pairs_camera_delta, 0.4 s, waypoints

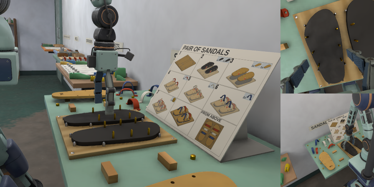R -121 41 794, -5 97 23, 41 23 -88, 120. Base. Camera 283, 5 -97 -23

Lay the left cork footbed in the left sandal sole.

position x=-26 y=-62 z=+42 rotation rx=+0.0 ry=+0.2 rz=-0.2 grip=+3
